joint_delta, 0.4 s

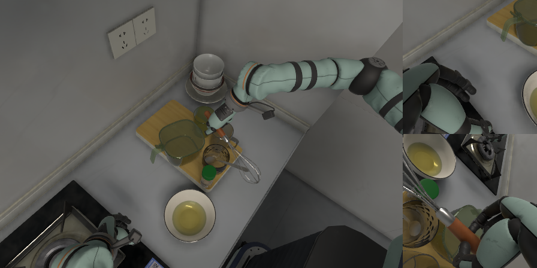R joints 72 52 -62 90 103 -74 -2, 550 -146 208, 12 -24 -96, 35 92 -18, 6, tips 14 25 90, 15 50 91, 5 38 53. L joints 74 61 -79 82 118 -55 43, 550 202 165, -35 -35 -87, -93 21 29, 40, tips 12 -13 105, 18 -66 105, 3 -65 105. Torso joints 302. Camera 395 221 796, 26 -47 -85, -79 -60 9

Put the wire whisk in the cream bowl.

R550397439516266501797494t500505498i501493497m500500500 L500500500500500500500501t500500500i500500500m500501500
